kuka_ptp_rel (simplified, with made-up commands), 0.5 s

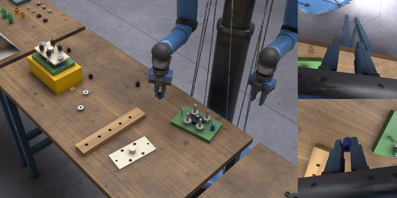R joints 4 -17 122 0 -106 -12, 327 -235 99, 0 0 -100, -14 99 0, 17. L joints -15 -28 134 0 -106 -10, 252 170 119, 0 0 -100, 43 90 0, 30. Torso joints 816. Base. Camera 1508 114 1215, -69 -24 -68, -32 95 0

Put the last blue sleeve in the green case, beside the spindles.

R: PTP_REL {A1 -19.78, A2 5.15, A3 -2.06, A4 -0.08, A5 -3.20, A6 16.30}
R: GRIP(0.0)
L: PTP_REL {A1 -0.09, A2 -0.07, A3 0.07, A4 -0.02, A5 0.02, A6 0.09}
